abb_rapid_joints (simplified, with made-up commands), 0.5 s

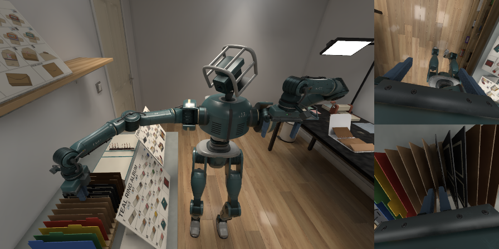R joints 107 63 -120 39 -73 87 -120, 465 -641 1033, -1 1 -100, -100 -7 0, 13. L joints 152 42 -111 112 139 -97 64, 313 163 1269, 0 0 -100, 0 -100 0, 110. Torso joints 441. Base. Camera 915 -208 1649, -87 -2 -50, -3 100 2
T_ROB_R: MoveAbsJ [107.1,62.6,-120.2,39.5,-73.1,87.2,-119.8], v10, fine, tool0;
T_ROB_R: g_MoveTo 12.9;
T_ROB_L: MoveAbsJ [151.8,42.2,-110.6,111.5,139.0,-96.9,64.0], v10, fine, tool0;
T_ROB_L: g_MoveTo 110.0;
Set_torso [441.0];
Set_base [0.0,0.0,0.0];

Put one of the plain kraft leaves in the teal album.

T_ROB_R: MoveAbsJ [104.8,62.9,-119.9,39.9,-72.6,84.9,-119.7], v40, fine, tool0;
Set_base [-0.2,0.0,0.0];
